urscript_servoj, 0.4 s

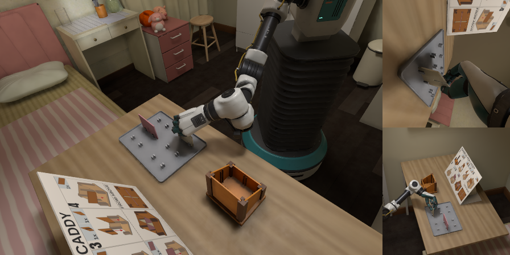R joints 43 26 64 -41 -88 9, 493 -603 73, -58 -58 -57, 71 -71 0, 1, tips 15 38 125, 24 54 126, 6 54 125, -10 40 64, -21 39 58. Torso joints 221. Base. Camera 1020 -485 601, -70 -10 -71, -3 99 -11
servoj([0.7580, 0.4466, 1.1212, -0.7117, -1.5273, 0.1591])
rq_move(252)
set_thumb([0.015, 0.038, 0.125])
set_index([0.024, 0.054, 0.126])
set_middle([0.006, 0.054, 0.125])
set_ring([-0.010, 0.040, 0.064])
set_little([-0.021, 0.039, 0.058])
set_torso([0.221])
set_base([0.000, 0.000, 0.0000])

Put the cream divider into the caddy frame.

servoj([0.7830, 0.4561, 1.1535, -0.7063, -1.5598, 0.1129])
rq_move(255)
set_thumb([0.015, 0.041, 0.124])
set_index([0.023, 0.052, 0.125])
set_middle([0.006, 0.053, 0.125])
set_ring([-0.010, 0.041, 0.061])
set_little([-0.021, 0.040, 0.056])
